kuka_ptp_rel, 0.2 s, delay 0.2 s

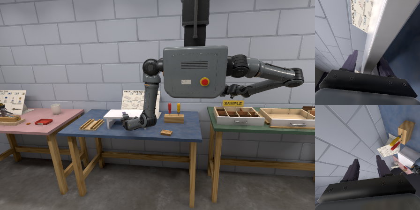R joints 41 77 -82 130 21 -11 3, 481 -178 363, 77 61 -18, -47 35 -81, 50. L joints -6 3 46 72 -18 21 90, 437 615 116, 88 48 0, 0 0 -100, 56. Torso joints 568. Base. Camera -1058 20 748, 93 17 -32, 17 -98 -4

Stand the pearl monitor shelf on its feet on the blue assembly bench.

R: PTP_REL {A1 0.03, A2 -0.09, A3 0.02, A4 -0.04, A5 -0.02, A6 -0.04, A7 0.01}
L: PTP_REL {A1 -3.15, A2 -2.49, A3 0.67, A4 3.76, A5 -0.61, A6 0.35, A7 0.31}
